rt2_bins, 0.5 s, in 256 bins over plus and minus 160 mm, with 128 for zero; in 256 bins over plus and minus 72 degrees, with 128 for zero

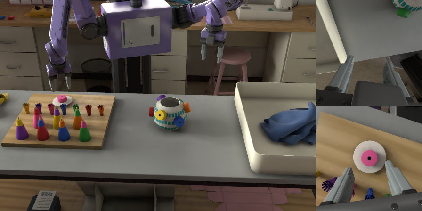R 335 -426 115, -26 -3 -97, -15 99 1, 60. L 527 208 256, 0 0 -100, -66 -75 0, 58. Base. Camera 1866 -440 940, -81 25 -53, 29 96 0

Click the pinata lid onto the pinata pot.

0 116 126 85 128 128 128 92 128 128 128 128 128 128 98 128 128 128
